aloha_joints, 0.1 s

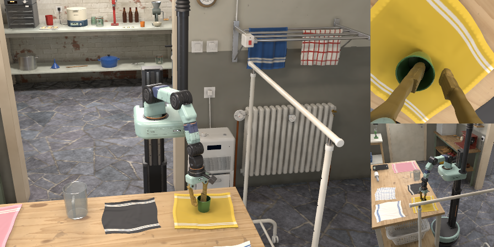R joints -24 73 85 0 14 0, 381 145 57, 12 6 -99, 41 -91 0, 26. Torso joints 909. Camera 1840 -130 1019, -91 14 -39, 15 99 0
[-0.422, 1.272, 1.483, 0.007, 0.250, -0.004, 0.26, 0.909]

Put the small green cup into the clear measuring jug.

[-0.422, 1.274, 1.479, 0.010, 0.252, -0.016, 0.00, 0.909]
